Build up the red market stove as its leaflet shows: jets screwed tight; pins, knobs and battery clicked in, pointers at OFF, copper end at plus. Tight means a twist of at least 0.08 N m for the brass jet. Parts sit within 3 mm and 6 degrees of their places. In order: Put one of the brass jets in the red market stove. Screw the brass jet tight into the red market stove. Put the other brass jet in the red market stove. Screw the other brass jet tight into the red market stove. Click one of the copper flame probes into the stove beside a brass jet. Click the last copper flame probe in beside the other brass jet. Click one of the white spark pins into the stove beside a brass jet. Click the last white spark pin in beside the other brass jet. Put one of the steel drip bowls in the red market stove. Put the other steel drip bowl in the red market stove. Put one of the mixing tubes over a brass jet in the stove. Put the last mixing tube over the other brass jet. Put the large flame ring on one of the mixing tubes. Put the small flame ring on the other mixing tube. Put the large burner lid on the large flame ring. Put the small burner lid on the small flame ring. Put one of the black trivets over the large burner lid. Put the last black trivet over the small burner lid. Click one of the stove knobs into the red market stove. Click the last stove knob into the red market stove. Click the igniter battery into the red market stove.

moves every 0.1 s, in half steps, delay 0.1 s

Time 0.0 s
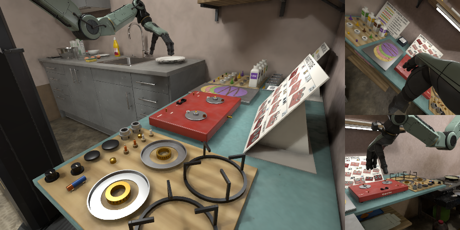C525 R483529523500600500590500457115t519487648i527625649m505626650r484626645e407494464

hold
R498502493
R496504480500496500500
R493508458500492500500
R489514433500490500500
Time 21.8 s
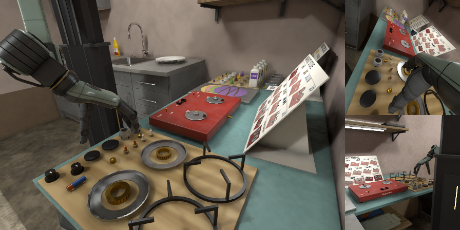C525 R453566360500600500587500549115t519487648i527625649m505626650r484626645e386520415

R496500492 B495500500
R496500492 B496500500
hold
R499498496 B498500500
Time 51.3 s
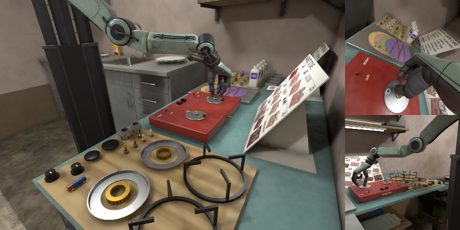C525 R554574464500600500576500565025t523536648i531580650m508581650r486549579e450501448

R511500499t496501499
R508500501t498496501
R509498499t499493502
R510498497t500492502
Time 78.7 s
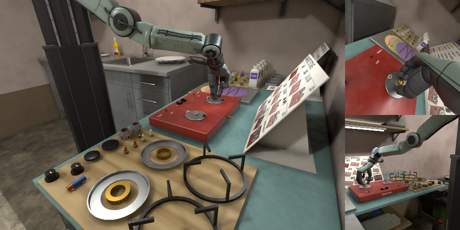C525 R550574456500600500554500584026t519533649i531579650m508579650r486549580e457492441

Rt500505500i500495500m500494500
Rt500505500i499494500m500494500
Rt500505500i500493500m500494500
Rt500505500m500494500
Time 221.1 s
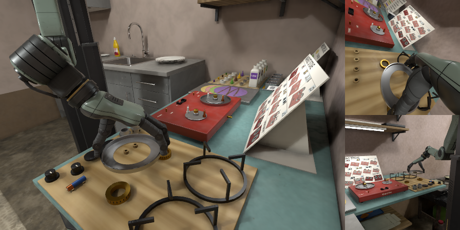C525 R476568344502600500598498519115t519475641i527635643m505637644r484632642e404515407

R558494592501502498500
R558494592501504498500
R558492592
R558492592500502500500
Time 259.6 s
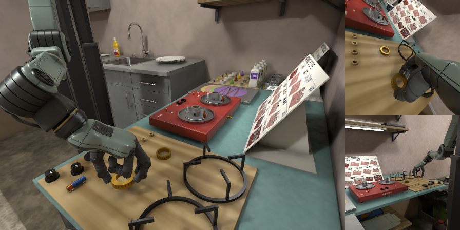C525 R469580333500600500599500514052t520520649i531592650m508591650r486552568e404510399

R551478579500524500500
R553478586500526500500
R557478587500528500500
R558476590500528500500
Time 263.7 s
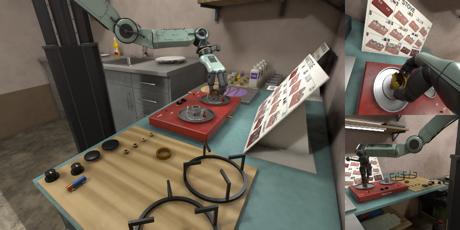C525 R550568456501600501537501407052t520520649i531592650m508591650r486552568e450500467

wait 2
R500504500
R500508500
R498510499
R500510500
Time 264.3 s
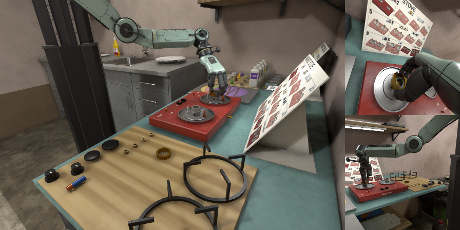C525 R550569456500600501537501407052t520520649i531592650m508591650r486552568e451499467

hold
R500500500
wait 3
Rt500508499i499496500m500496500
Rt500499500i500499500m500499500
Ri500501500m500501500
hold
Rt501500500i500501500m500501500
Rt500499500i500501500m500502500
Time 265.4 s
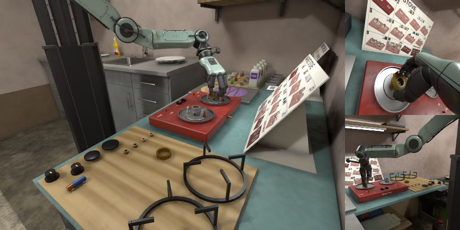C525 R550570456501600501537501407055t520518649i531593650m508592650r486552568e451499467

Rt500495500i500505500m500506500r500500501
Rt499492500i500507500m500508500r500498505
Rt499495500i499505500m500506500r501497508
Rr501497508
Rr500499506
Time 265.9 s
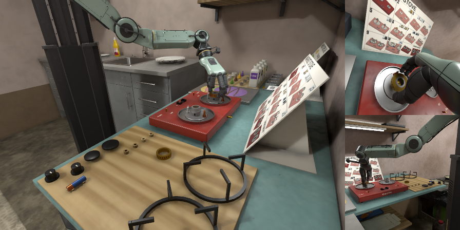C525 R550570456501600501537501407069t519512649i531600650m508600650r486549574e451499467

Rr500500504
Rt500501500
hold
Rr500500501
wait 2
R498488499
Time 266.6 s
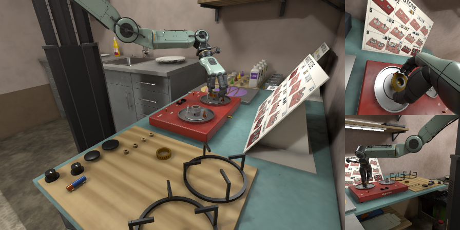C525 R550570456501600501537501407068t519512649i530600650m508600650r487549579e451499467

R497474497t500501500i500499500m500498500
R492464487500494500500m500499500
R482460473500488500500t500506500i500497500m500497500r500500499
R469472454500478500500t500502500r500499500
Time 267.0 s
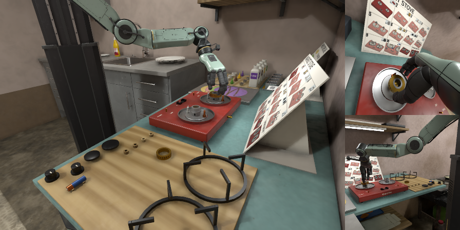C525 R549566455501600501539501408067t519513649i530599650m508599650r487549580e448502466

R460490438500470500500t500504500m500497500r500500499
R453502427500466500500t500499500m500499500r500500501
R451502420499464502500
R449502419499464502500t500499500
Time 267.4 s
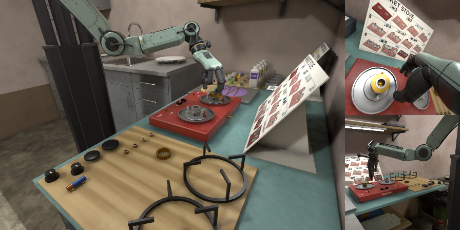C525 R541562442501600501557501418061t520516649i530597650m508596650r487548579e435513458

R449502421500464500500
R449504421500462500500
R449502419500462500500
R449502419500464500500
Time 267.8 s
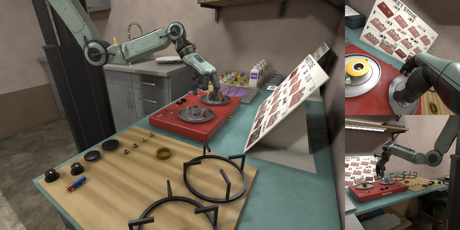C525 R530562425500600501578501437062t519516649i530597650m508596650r487548580e420521449

R449506419500464500500
R449510421498462499500
R449516421498462499500
R451522422500464500500
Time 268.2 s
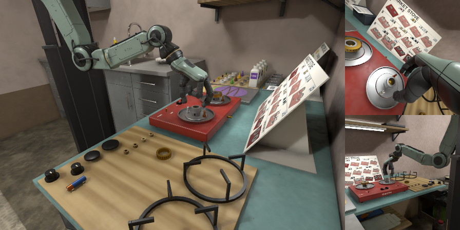C525 R519564407500600501592501462062t519516649i530597650m508596650r487548580e410524443

R449526421500464500500
R449528419500462500500
R449528419500462500500
R449528419500464500500
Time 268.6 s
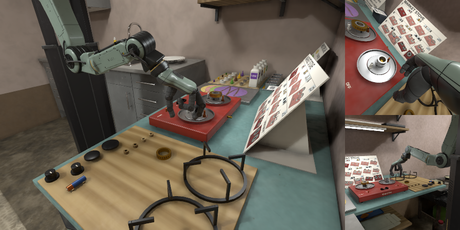C525 R508569390500600501599500490062t519516649i530597650m508596650r487548580e406524436

R449528421499464502500
R453526427497466501500
R457524433498468499500
R468518451500476500500
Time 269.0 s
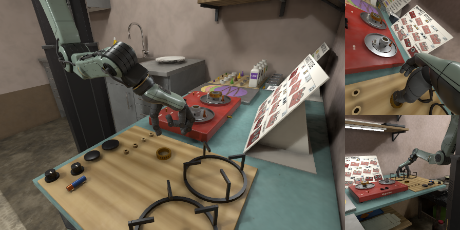C525 R497575373500600500599500517062t519516649i530597650m508596650r487548580e408521424

R481508468499486502500
R490504486499492502500
hold
R500500500
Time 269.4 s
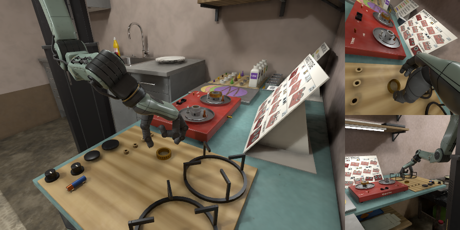C525 R492578365500600500595500530062t519516649i530597650m508596650r487548580e409518417

hold
hold
R501512498
R500526500
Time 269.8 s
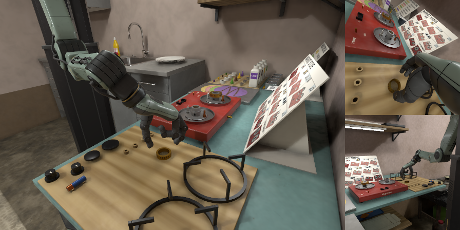C525 R492578365500600500595500530062t519516649i530597650m508596650r487548580e410518417

R500538500
R500542500498502499500
R500532500
R499518502
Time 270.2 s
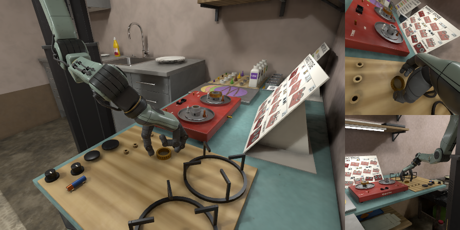C525 R492586365500600500596500530062t520516649i530597650m508596650r487548580e410517417

R500506500
R500502500
hold
Rt500502500i500498500m500498500
Rt500505500i500495500m500495500
Rt500508500i500492500m500491500
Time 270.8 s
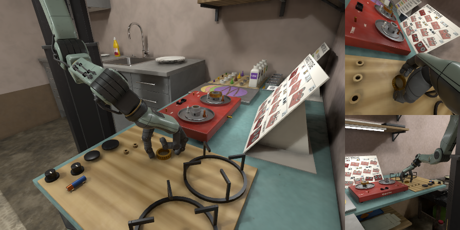C525 R492588365500600500596500529061t520516649i530596650m508596650r487548580e410517417

Rt500511500i500490500m500489500
Rt500511500i500489500m500489500
Rt500498500i500488500m500489500
Rt500502499i500498499m500499499
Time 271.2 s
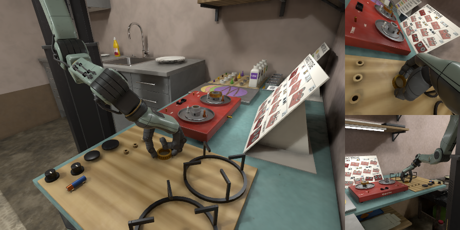C525 R492588365500600499596500529043t520524649i531587650m508586650r487548580e410517417

Rt501510498i499498499m500498498r500500497
Rt502520497i499499499m500499498r500500496
Rt502518497i499495499m500495498
Rt501517497i499491498m500492498r500500496
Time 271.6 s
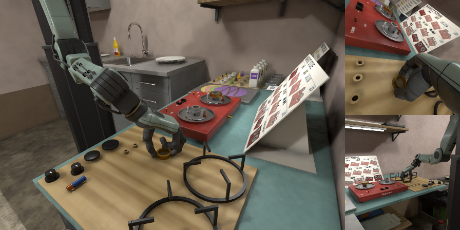C525 R492588365500600500596500529041t520525649i531586650m508585650r487549578e410517417

Ri499490498m500491498
Rr500500497
Rr500501497
hold
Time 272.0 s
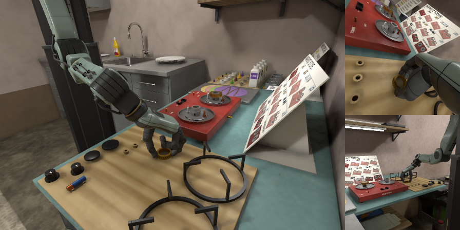C525 R492588365500600500596500529040t520526649i531586650m508584650r487549574e410517417

Rr500501497
R500494500
R500488500r500501497
R500480500
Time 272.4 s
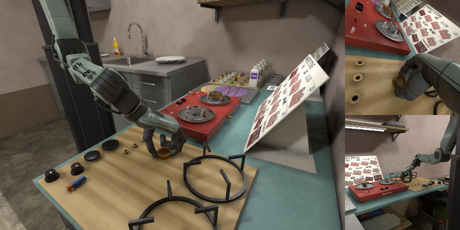C525 R492588365500600500596500529040t520525649i531586650m508584650r487550571e410517417

R500474500
R500474500r500501499
R500480500
R500490500
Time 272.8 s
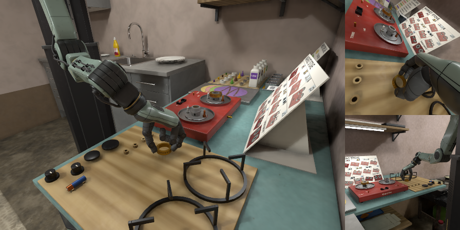C525 R492583365500600499596500530040t520525649i531586650m508584650r486551568e410518417

hold
hold
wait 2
R504496506500496500500
R507490515500494500500
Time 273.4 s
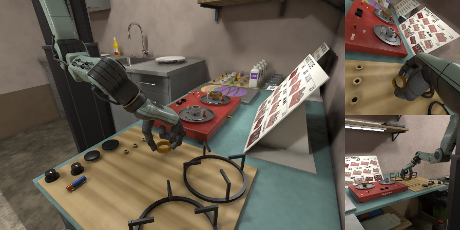C525 R492581365500600499596500529040t520525649i531586650m508584650r486551568e410518417

R516482529500490500500
R526476541500484500500
R536468557500476500500
R543462567500472500500
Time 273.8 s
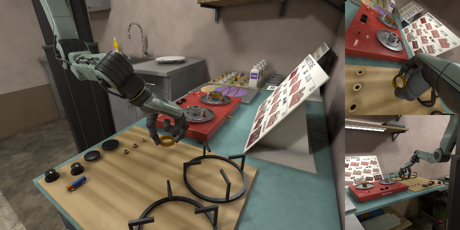C525 R495578371500600499593500537040t520525649i531586650m508584650r486551568e411518419

R545458572502470501500
R546458575502468501500
R547458578502468501500
R547460578501468498500
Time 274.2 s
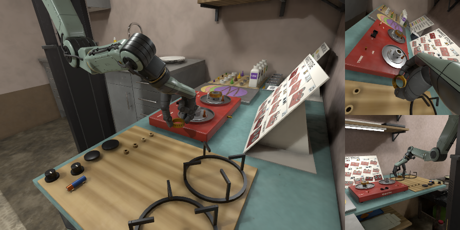C525 R504570384500600499584500555040t520525649i531586650m508584650r486551568e418516421

R549464578501468498500
R547470578502468501500
R543478572502472501500
R537488559503476499500
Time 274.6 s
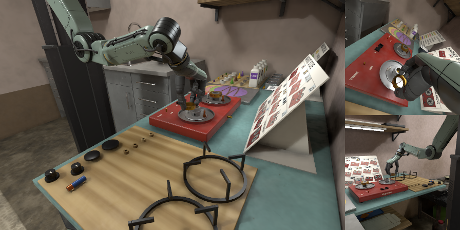C525 R516562404500600499565501576040t520525649i531586650m508584650r486551568e427512424

R526506543503482499500
R516520527500490500500
R508524513500496500500
R502520505
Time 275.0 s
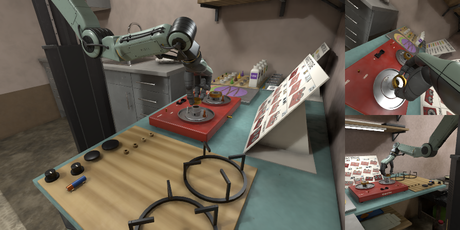C525 R522563414500600500554500584040t520525649i531586650m508584650r486551568e434509425

Rt502516497
hold
hold
R500500500
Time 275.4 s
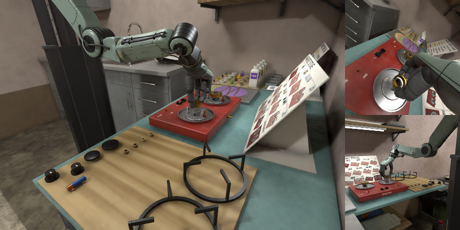C525 R522565414500600500554500584040t520525649i531586650m508584650r486551568e434509426

hold
hold
hold
R500502500
R503506499501498498500
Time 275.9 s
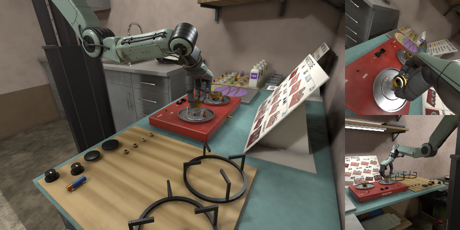C525 R523565414501600500554500584040t520525649i531586650m508584650r486551568e434509426

R503508499
R500506500
R497506501
R498506499
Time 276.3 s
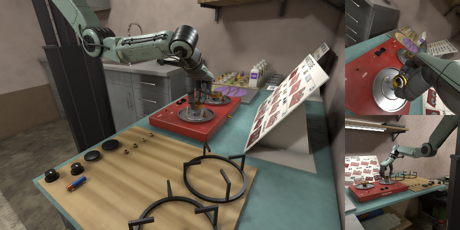C525 R523567414501600500553499585040t520525649i531586650m508584650r486551568e434509425

R500502500
hold
hold
hold
R500506500
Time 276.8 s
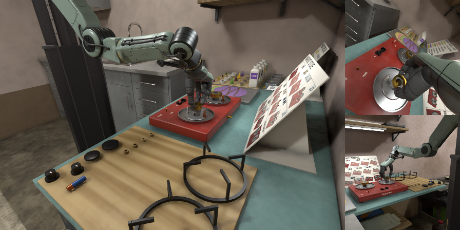C525 R523568414501600500553499585040t520525649i531586650m508584650r486551568e434509425

R500510500
R500512500
R500512500
hold
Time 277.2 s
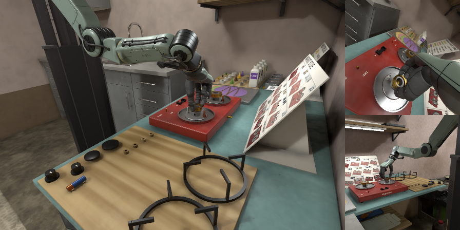C525 R523570414501600500553499585040t520525649i531586650m508584650r486551568e434509425

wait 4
Rt501508499i499495499m500496499
Rt500499500i500499500m500499500
Ri500501500m500501500
hold
Rt500500499i500502500m500502500
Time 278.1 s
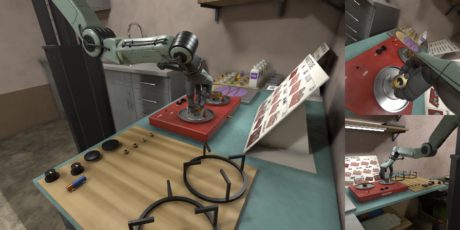C525 R523570414501600500553499585043t520523649i531586650m508585650r486551568e434509425

Rt500499500
Rt500496500i500505500m500506500r500500501
Rt500493500i500507500m500509500r500498505
Rt500495500i500505500m500507500r500499506
Rt500498500r500499506
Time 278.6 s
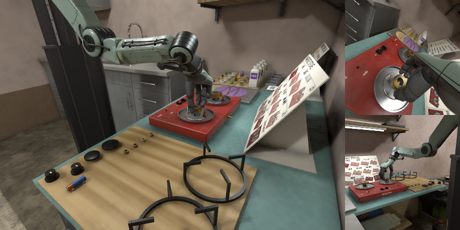C525 R523570414501600500553499585055t520518649i531593650m508593650r487550571e434509425

Rr500499506
Rr500499506
Rr500499504
hold
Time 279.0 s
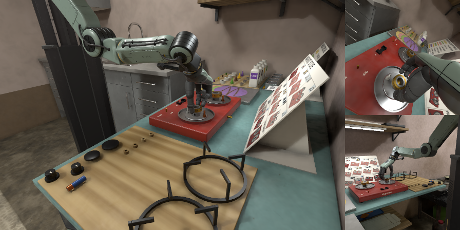C525 R523570414501600500553499585057t520518649i531594650m508594650r487549578e434509425

hold
R498488499t500497500i500503500m500503500r500500501
R496474499500502500500t500494500i500507500m500506500
R486464493500506500500t500493500i500507500m500507500
R467460486500510500500
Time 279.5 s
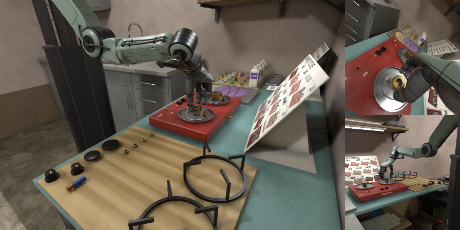C525 R523568414501600500554499584062t520515649i531597650m508597650r487549580e434509426

R441474474500516500500
R419494464499522502500t500499500
R405508457501526503500
R399514455501528503500
